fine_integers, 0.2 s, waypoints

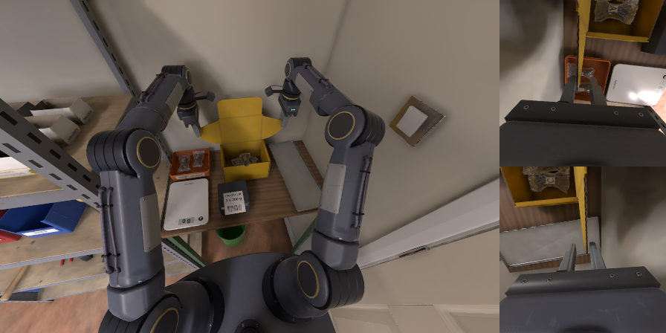R 630 -278 1079, 9 5 -99, 100 -3 9, 24. L 637 89 1080, 8 -5 -99, -100 2 -9, 24. Base. Head -11 50. Camera 50 -16 1524, 62 -12 -77, -19 -98 0
62991,-27799,107916,22255,21740,1556,2394,63653,8863,107998,-21770,22289,-1523,2366,0,0,0,-1932,8796

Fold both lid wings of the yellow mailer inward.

62927,-27824,107927,22264,21748,1551,2094,63710,8917,107930,-21770,22289,-1532,2066,-3,0,0,-1930,8796
